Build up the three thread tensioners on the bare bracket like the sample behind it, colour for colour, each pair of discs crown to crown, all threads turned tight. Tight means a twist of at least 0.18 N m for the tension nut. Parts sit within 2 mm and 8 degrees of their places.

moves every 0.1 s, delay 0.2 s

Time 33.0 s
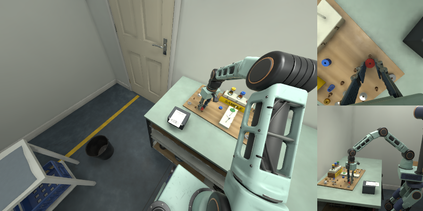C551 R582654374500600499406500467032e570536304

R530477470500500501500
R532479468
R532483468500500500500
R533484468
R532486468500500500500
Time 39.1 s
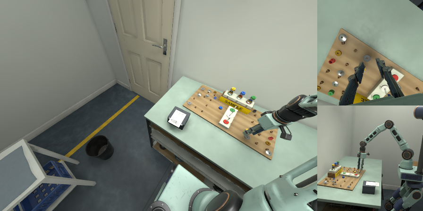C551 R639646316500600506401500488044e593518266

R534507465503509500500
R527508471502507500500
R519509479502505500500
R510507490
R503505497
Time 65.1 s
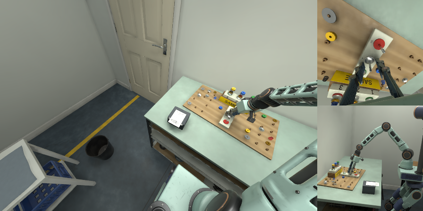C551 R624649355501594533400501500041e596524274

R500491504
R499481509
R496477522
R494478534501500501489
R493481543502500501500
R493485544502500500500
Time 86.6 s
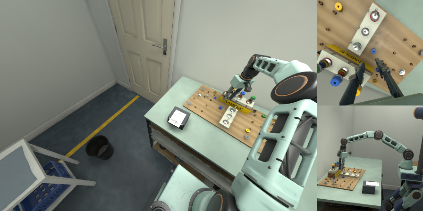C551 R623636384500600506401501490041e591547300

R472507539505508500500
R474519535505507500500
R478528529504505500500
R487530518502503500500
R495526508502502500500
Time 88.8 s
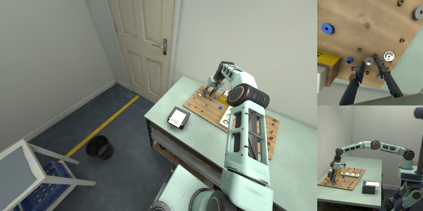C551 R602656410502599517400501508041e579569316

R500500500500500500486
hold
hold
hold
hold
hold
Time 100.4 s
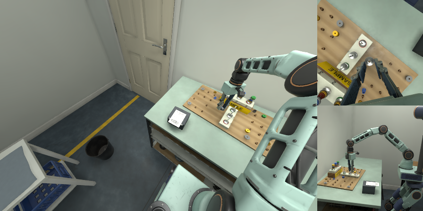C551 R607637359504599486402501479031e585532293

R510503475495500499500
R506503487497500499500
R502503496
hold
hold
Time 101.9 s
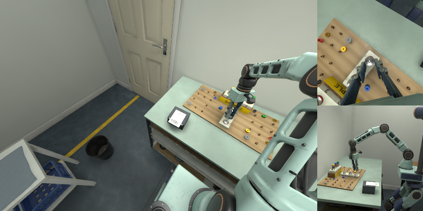C551 R613638345505597476402500479031e586528289

R500506500
R500506500
R500505500
R500505500
R500506500
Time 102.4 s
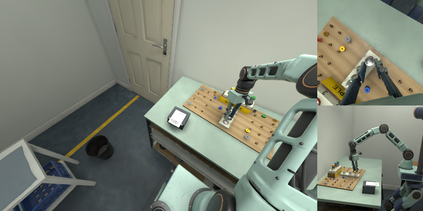C551 R613641345506597477402501479031e586529289

R500507500
R500506500
R500505500
R500505500
R500506500
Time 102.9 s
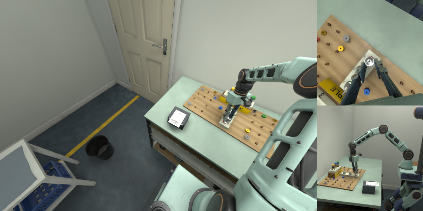C551 R613644345506597477402501479030e587531290

R500506500
R500506500
R500505500
R500505500
R500505500
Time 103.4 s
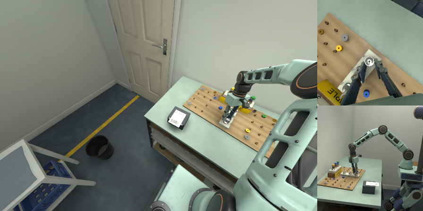C551 R613647345506597477402501479030e587532291

R500504500
R500501500
hold
hold
R500500500500500500511
hold
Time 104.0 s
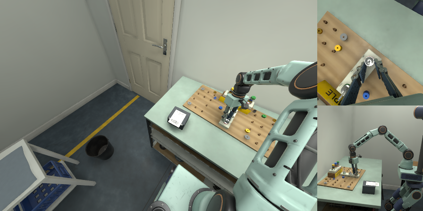C551 R613649345506597476402501479030e588533292

hold
hold
hold
hold
R500489500
R502476499
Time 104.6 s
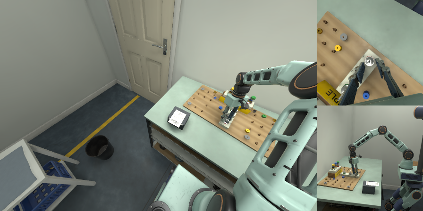C551 R613649345506597476402501479041e588533292

R510466494501502500500
R520463487503505500494
R531472478504508500500
R540485472505511500500
R543498471505512501500
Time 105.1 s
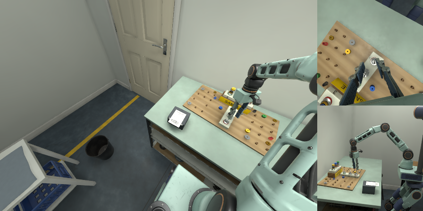C551 R619634341505598479401502484039e587526286

R545505470505511500500
R543509471505511500500
R543512471506511500500e521505479
R543515471506511499500e522507479
R541518471505511499500
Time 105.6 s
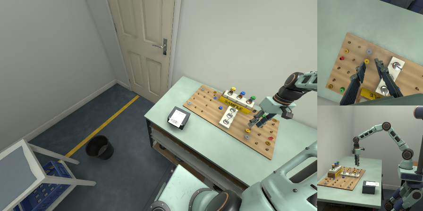C551 R643635325501599489400501505035e595523273

R540521473505511499500
R537523474505510500500
R529521480504507500500
R518519488503504499500
R508513495501502499500
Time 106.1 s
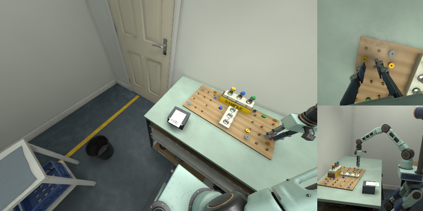C551 R665646310499600498403500525035e607530264

R502507498
hold
hold
hold
hold
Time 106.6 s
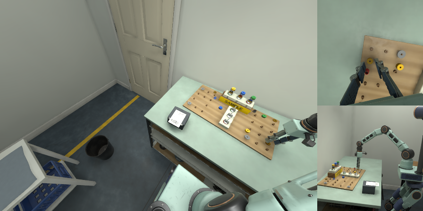C551 R668651308500600500404500528035e611533262

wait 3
R500507500
R500513500
R500513500499500499500
R500510500
R500506500500500500500
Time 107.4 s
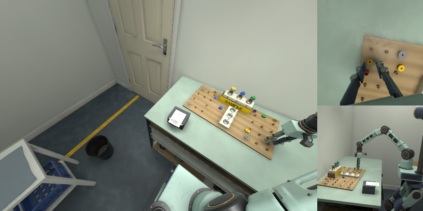C551 R668653308500600500404500528035e612535263

R501503500
hold
hold
R500501500500500500482
hold
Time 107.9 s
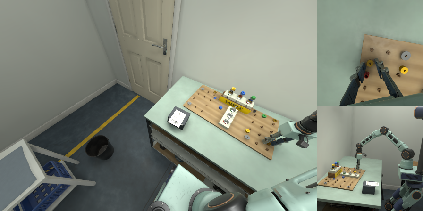C551 R668656308500600499404500528035e613536264

R500500500
hold
hold
hold
R498491503500499500500
R495482509500498500500
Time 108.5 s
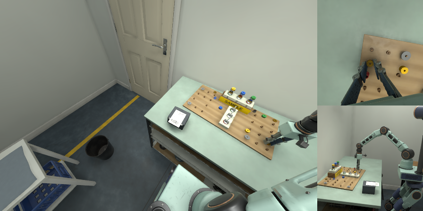C551 R668656308500600499404500528024e613536264

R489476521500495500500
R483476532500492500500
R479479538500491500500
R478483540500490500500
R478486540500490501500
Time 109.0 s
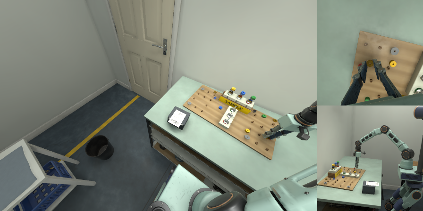C551 R664647317501600500402501521024e609532266

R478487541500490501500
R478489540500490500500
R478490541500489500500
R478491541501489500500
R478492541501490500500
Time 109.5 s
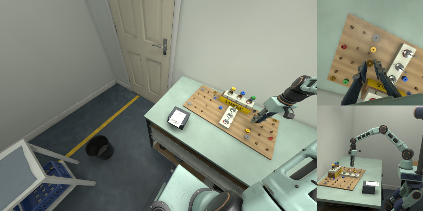C551 R651639339500600499400500502024e603533276

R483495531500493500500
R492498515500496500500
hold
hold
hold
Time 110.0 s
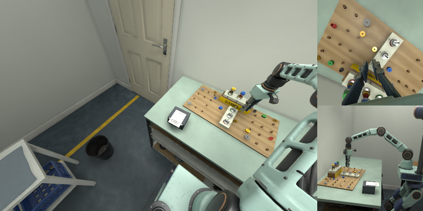C551 R642636356500600499401500486017e600538285

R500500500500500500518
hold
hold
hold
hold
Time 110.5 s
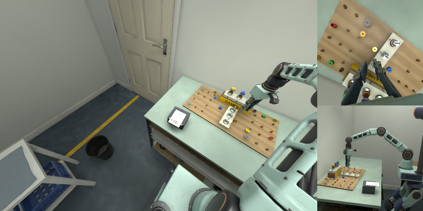C551 R642636356500600499401500486029e600537285

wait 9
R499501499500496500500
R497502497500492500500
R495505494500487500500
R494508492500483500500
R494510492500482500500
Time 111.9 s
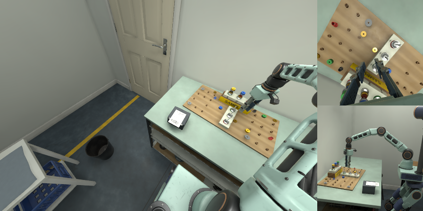C551 R641636355500600499402500480035e600537285

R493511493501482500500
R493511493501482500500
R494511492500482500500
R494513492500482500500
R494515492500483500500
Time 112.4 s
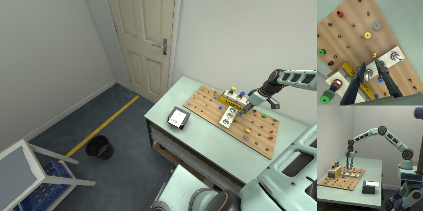C551 R638642351500600500414500448035e601535281

R495514494500486500500
R496512496500490500500
R498509498500495500500
R499505499
R500503500
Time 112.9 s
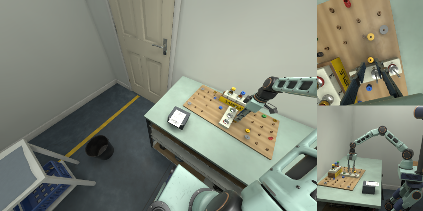C551 R635649348500600500433500426035e603535279

hold
R500500500
hold
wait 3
R500507499
R500513499
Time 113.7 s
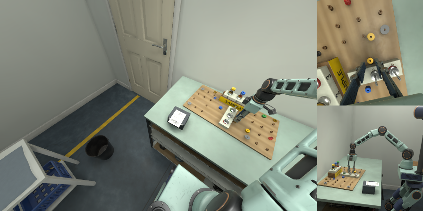C551 R635650348500600500433500426035e604536279

R500514500
R500510500
R500506500
hold
R500501500
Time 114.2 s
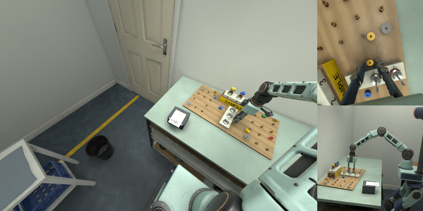C551 R635656347500600500433500426035e605538280

R500501500500500500482
hold
hold
hold
hold
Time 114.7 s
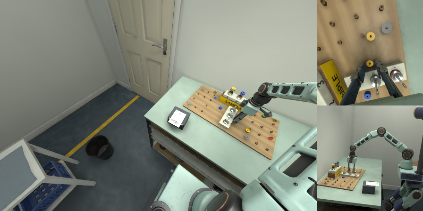C551 R635657347500600500433500426028e605539281

hold
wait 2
R500491500
R500481501
R500470504
R501465510
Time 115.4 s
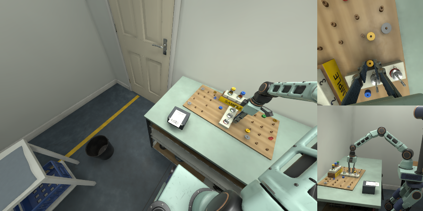C551 R634654347500600500433500426024e604538280

R501466519
R501471527
R502478532
R502484533
R501496526
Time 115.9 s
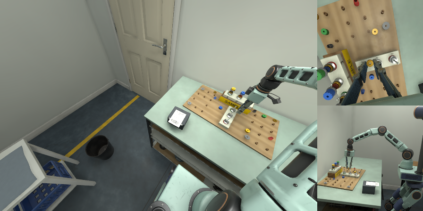C551 R635637357500600500433500426024e601535282

R501505517501500500500
R501507508
R501504502
hold
hold
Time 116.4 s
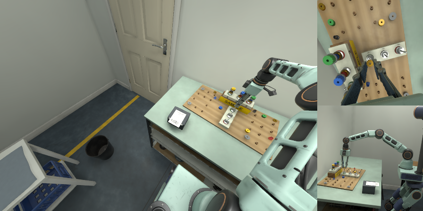C551 R635636367500600500433500426024e600544290

R500500500
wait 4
R500501500
R499503500
R499505500
R500505500
R500505499
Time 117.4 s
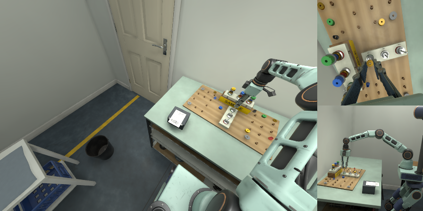C551 R635637367500600500433500426024e600544290

R500506499
R500506500
R500505500
R500505500
R500505500
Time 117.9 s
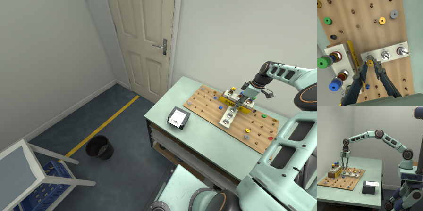C551 R635640367500600500433500426024e601545290

R500506500
R500506500
R500506500
R500506500
R500505500
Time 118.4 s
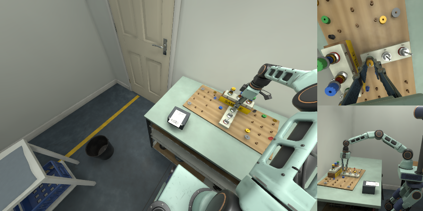C551 R635643367500600500433500426024e601546291

R500505500
R500505500
R500505500
R500503500
hold
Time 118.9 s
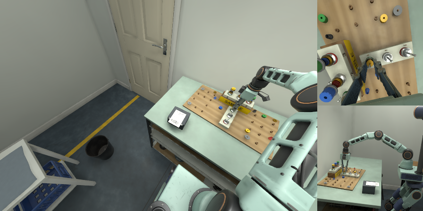C551 R635646367500600500433500426024e602547291

hold
R500500500499500500510
hold
R500500500500500500500
hold
R500500500
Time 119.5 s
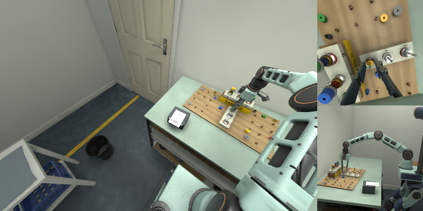C551 R635647367500600500433500426034e602548292

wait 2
R500490500
R500477501
R499464506501503500500
R497458511502507501500
R495459518504511501500
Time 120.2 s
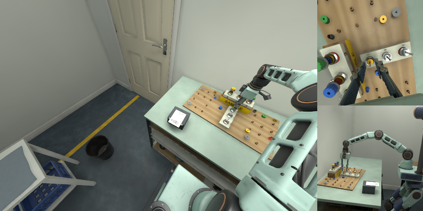C551 R635642367500600500433500426034e601546291

R495466523505513502500
R494475527506515502500
R494483528506516502500
R494489527506516502500
R494493527507516502500
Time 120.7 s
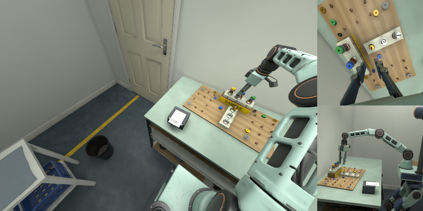C551 R633622378499600508419504441034e597543293

R494495527507516502500
R494497526506515502500
R494501527506515501500
R494504527506516501500
R495506527507516502500
